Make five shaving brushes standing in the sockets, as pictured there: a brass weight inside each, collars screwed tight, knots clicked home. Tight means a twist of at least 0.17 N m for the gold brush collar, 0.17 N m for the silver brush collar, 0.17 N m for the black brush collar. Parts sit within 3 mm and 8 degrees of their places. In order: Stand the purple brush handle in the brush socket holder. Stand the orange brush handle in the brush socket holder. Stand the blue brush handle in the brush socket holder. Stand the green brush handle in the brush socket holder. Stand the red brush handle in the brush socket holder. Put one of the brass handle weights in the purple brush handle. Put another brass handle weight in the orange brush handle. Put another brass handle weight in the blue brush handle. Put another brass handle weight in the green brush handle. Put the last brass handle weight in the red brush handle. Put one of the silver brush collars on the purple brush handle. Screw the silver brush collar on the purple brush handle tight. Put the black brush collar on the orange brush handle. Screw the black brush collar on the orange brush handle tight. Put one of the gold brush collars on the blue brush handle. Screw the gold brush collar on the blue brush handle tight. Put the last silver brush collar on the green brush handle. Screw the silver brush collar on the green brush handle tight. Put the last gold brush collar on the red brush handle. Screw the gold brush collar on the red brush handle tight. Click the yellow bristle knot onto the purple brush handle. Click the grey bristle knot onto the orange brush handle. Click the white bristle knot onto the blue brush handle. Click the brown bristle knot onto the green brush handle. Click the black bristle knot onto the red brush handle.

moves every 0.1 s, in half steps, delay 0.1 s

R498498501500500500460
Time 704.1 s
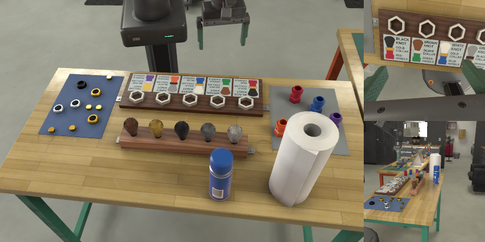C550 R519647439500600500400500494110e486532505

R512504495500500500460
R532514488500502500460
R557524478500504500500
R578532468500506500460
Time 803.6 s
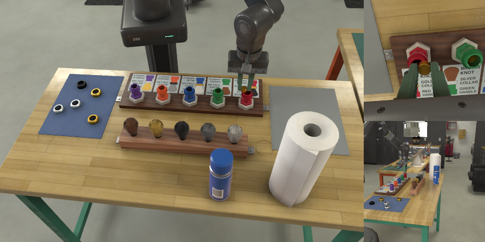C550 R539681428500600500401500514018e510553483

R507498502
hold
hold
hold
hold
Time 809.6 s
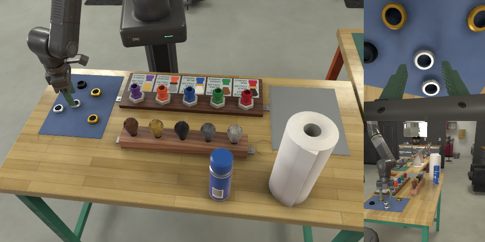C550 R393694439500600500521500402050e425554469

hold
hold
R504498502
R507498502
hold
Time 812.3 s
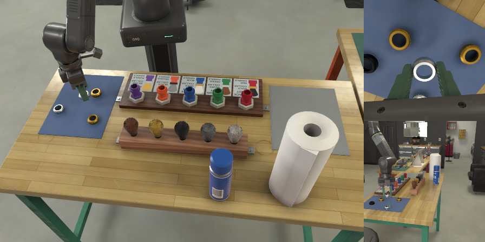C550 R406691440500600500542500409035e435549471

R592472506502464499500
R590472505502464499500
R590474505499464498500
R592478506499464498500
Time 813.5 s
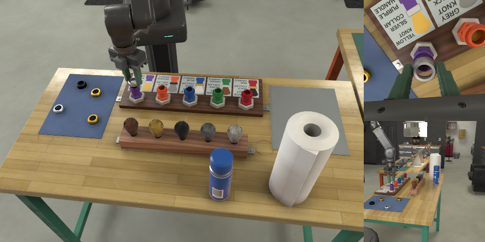C550 R448681442500600500585500447035e462539480

hold
R498500501
hold
R498500501
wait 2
R500510503
R500520503
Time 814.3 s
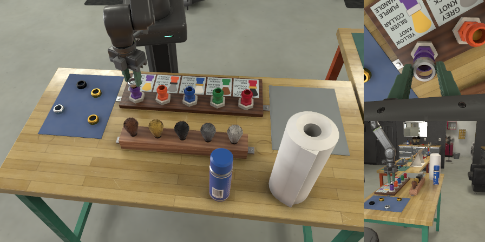C550 R448681442500600500585500447035e462540480

R500520503
R500516503500508500500
R500508503500544500500
R498506501500580500500
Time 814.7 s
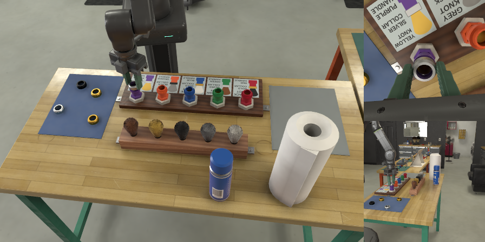C550 R448685442500600500584500445035e462542477

R498506501500598500500
R500506503500602500500
R500506503500602500500
R500506503500604500500
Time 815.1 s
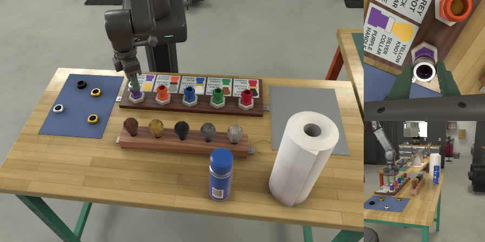C550 R448685442500600500521500402035e462542477

R500506503500604500500
R500506503500602500500
R500506503500602500500
R500506503500604500500
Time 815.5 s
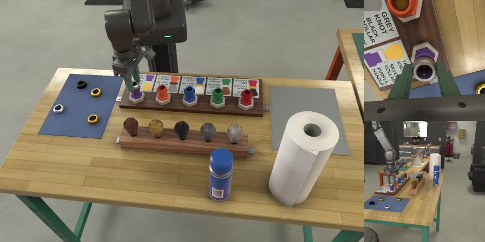C550 R448685442500600500447500415035e462542477

R500506503500604500500
R501506504500602500500
R501506504500602500500
R501506504500602500500
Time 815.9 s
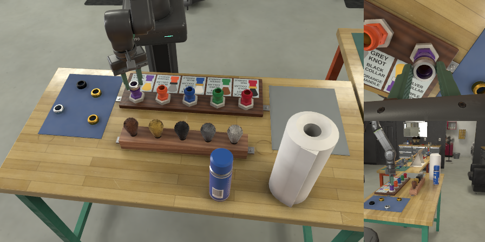C550 R447685442500600500405500468035e462542477

R501506504502604499500
R501506504502604499500
R501506504502602499500
R501506504500602500500
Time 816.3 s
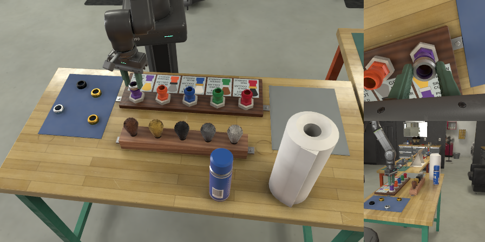C550 R447685442500600500414500552035e462542477

R501506504500604500500
R501506504502604499500
R501506504502602499500
R503506503500602500500
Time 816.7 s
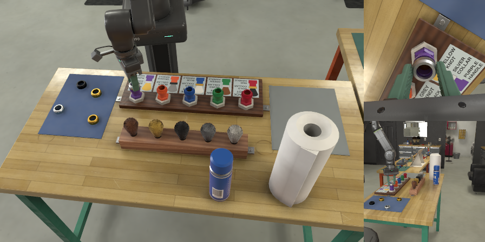C550 R447685442500600500475500597035e462542477

R503506503500602500500
R501506502500602500500
R501506502499604498500
R501506502499604498500
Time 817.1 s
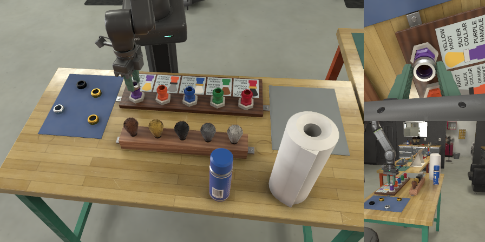C550 R447685442500600500550500587035e462542477

R501506502500602500500
R501506502500596500510
R501506502500560500500
hold
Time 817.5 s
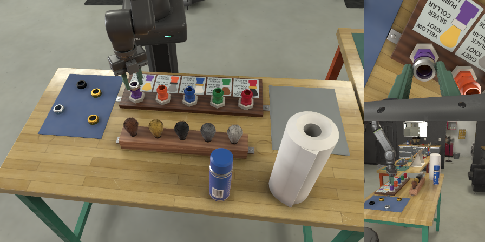C550 R447685442500600500594500533035e462542477

R501506502500504500500
R500504500500494500500
R498498501500454500500
R500498503500414500500
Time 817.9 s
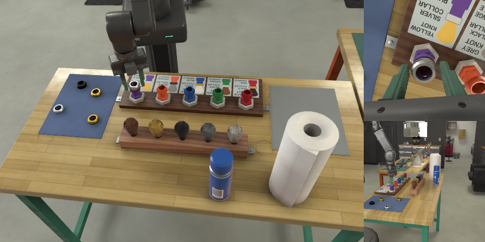C550 R448686442500600500593500536045e462542476

R501498502500396500500
R501498502500392500500
R498498501500392500500
R500500503500392500500
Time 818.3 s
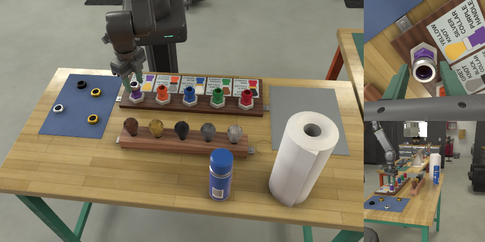C550 R448686442500600500550500587045e462542476

R501500502500392500500
R501498502500392500500
R498498501500392500500
R498498501500394500500
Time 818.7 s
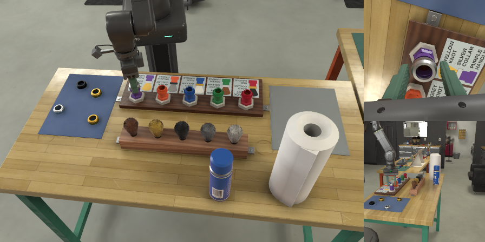C550 R448686442500600500460500592045e462542476

R501500502500394500500
R501500502500392500500
R500498503500392500500
R500498503500392500500
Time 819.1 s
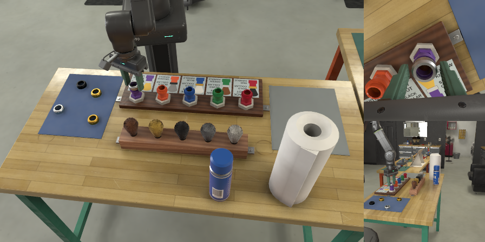C550 R448686442500600500406500533045e462542476

R500500503500392500500
R500500500500392500500
R500498500500392500500
R500498503500392500500
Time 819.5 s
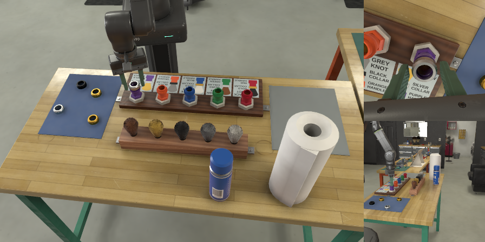C550 R448686442500600500412500453045e462542476

R500498503500392500500
R500498503498392501500
R500500503498392501500
R501500502500394500500
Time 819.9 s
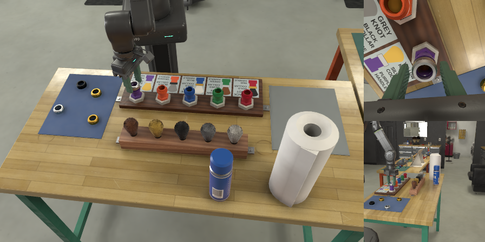C550 R447686442500600500474500403045e462542476

R500498500500394500500
R498498501500392500500
R500498503500392500500
R501498502500392500500
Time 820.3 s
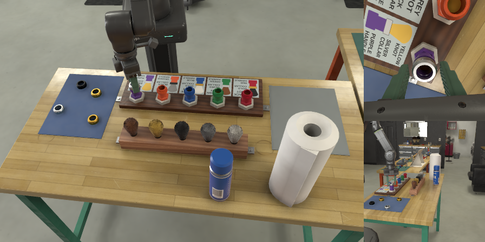C550 R447686442500600500553500415045e462542476

R501500502500392500500
R498500501500400500484
R498498501500436500500
R501498502499472498500
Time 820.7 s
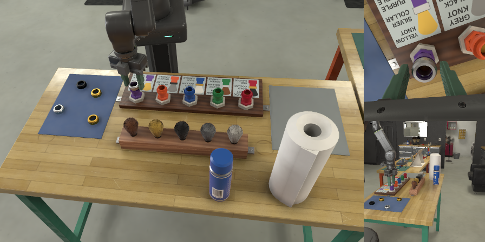C550 R447686442500600501595501470045e462542476

hold
hold
hold
hold
R500500503500500500492
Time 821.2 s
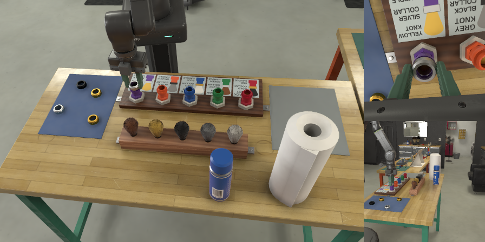C550 R448686442500600500598500482035e462542476

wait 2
R500500503500546500500
R500500503500592500500
R500500503500608500500
R500500503501608502500
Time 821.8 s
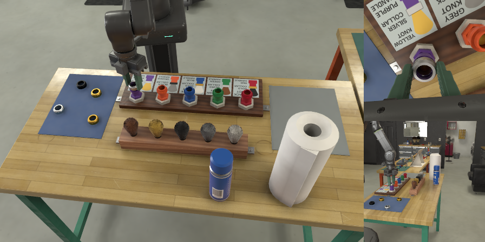C550 R448686442500600500581500441035e462542476

R500500503501608502500
R500500503500608500500
R500500503500608500500
R500500503502608499500
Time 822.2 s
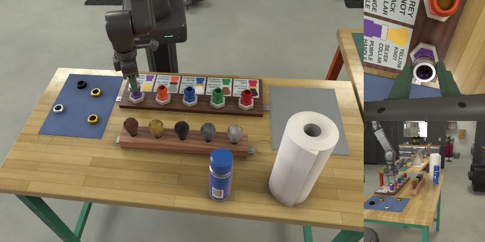C550 R448686442500600500511500401035e462542476

R500500503502610499500
R500500503501610502500
R500500503501608502500
R500500503500608500500
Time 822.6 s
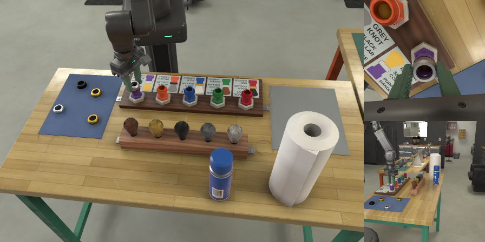C550 R448686442500600500427500432035e462542476

R500500503500608500500
R501500504502608499500
R501500504502608499500
R501500504500610500500
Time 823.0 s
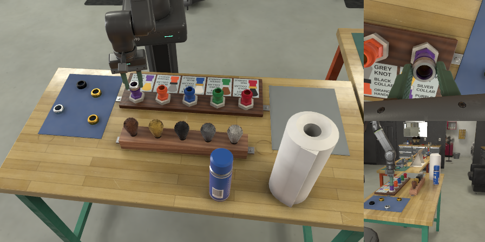C550 R447686442500600500400500497035e462542476

R501500504500610500500
R500500503502608499500
R500500503502608499500
R500500503500608500500
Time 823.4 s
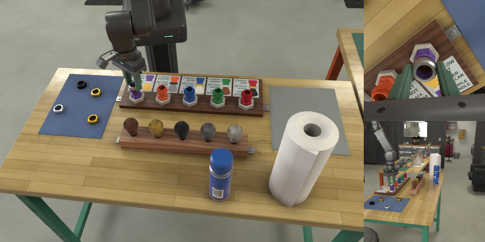C550 R447686442500600500439500579035e462542476

R501500504500608500500
R500500503500608500500
R500500503500608500500
R500500503500608500500
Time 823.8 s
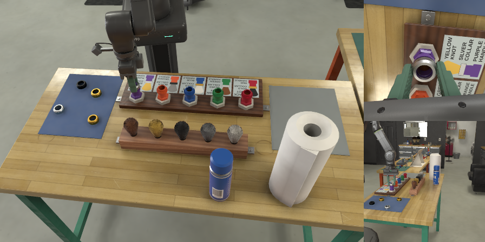C550 R447686442500600500516500599035e462542476

R500500503500610500500
R500500503500610500500
R500500503500608500500
R500500503500600500510
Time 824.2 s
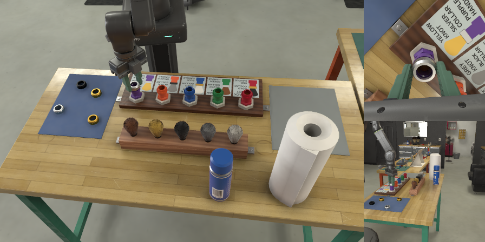C550 R447686442500600500584500554035e462542476

R500500503500562500500
R500500503500522500500
hold
hold
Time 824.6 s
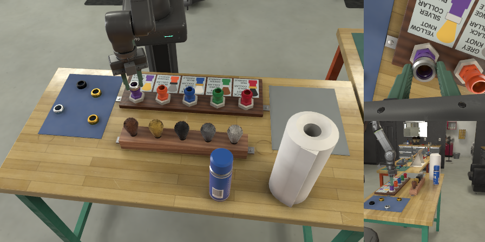C550 R447686442500600500596500529045e462542476

hold
R501498502500492500500
R501498502500454500500
R500498500500414500500
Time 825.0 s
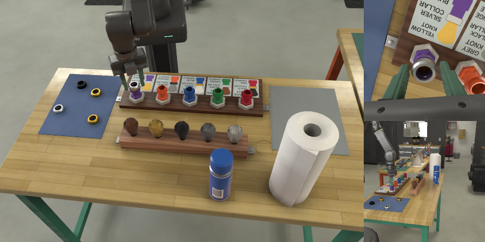C550 R448686442500600500590500543045e462542476

R500498500500396500500
R500498503500392500500
R500500503500392500500
R501500502500392500500
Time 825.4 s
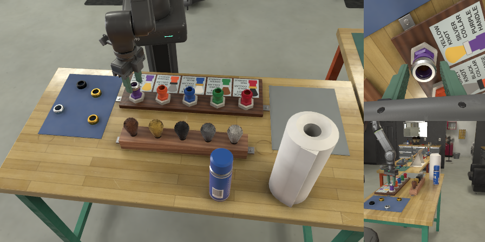C550 R447686442500600500531500595045e462542476

R501498502500392500500
R500498503499392498500
R498500501499392498500
R498500501500392500500
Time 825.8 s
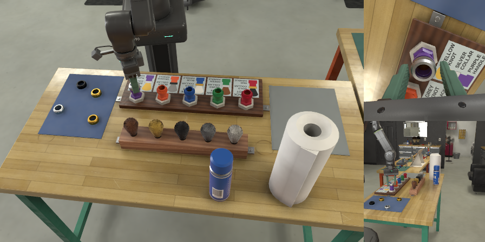C550 R447686442501600500451501587045e462542476

R501498502501392502500
R501498502500394500500
R500498503500394500500
R498500501500392500500
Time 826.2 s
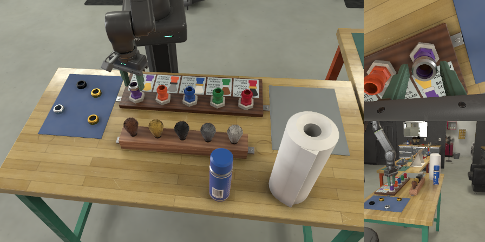C550 R447686442500600500403500524045e462542476

R501500502500392500500
R501498502500392500500
R500498503500392500500
R498498501500392500500
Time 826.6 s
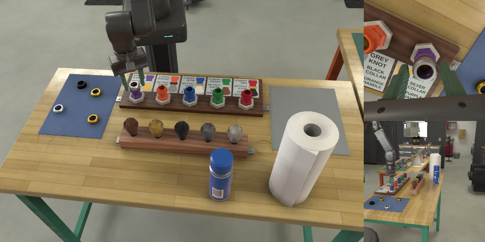C550 R448686442500600501417500445045e462542476

R498500501500392500500
R501500502500392500500
R501498502500392500500
R500498503499394498500
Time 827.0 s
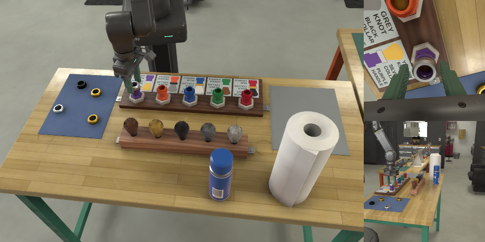C550 R448686442500600501474501403045e462543476

R500498503499394498500
R500500503500392500500
R500500500498392501500
R500498500500392500500
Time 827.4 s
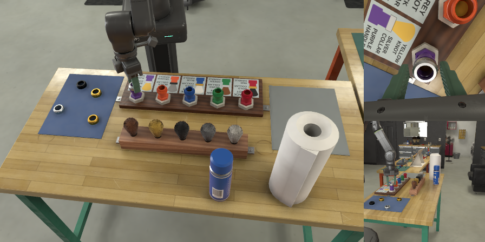C550 R448686442500600500553500415045e462542476

R500498503500392500500
R500500503500400500484
R500500503500434500500
R500498500500472500500
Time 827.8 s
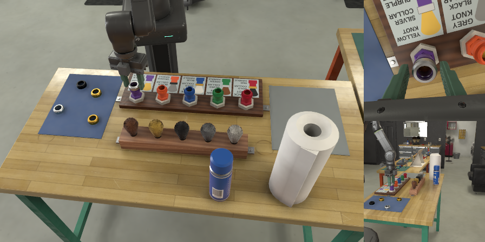C550 R447686442500600500598500478045e462543476

hold
hold
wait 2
R500500503499500498492
hold
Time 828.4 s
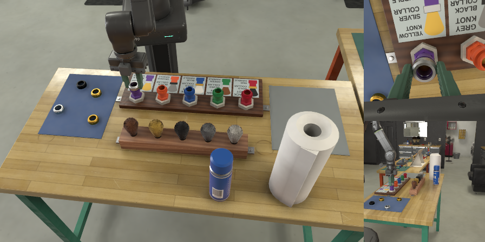C550 R447686442500600500598500481036e462543476

R500500503500500500500
hold
hold
R501500502500546500500
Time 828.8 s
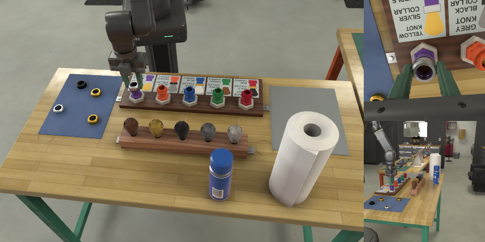C550 R447686442500600500598500481035e462542476

R501500502500592500500
R500500503500608500500
R500500503500608500500
R500500503500608500500
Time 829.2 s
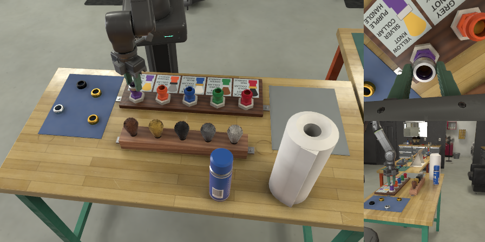C550 R448686442500600500559500419035e462542476

R500500503500608500500
R500500503500608500500
R500500503500608500500
R500500503500610500500
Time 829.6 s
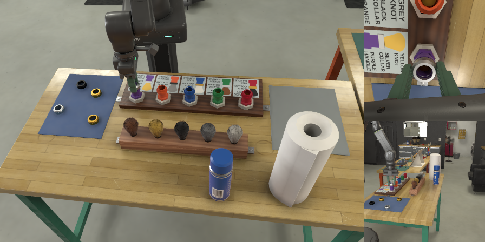C550 R448686442500600500480500402035e462542476

R500500503501610502500
R500500503503608500500
R500500503500608500500
R500500503500608500500
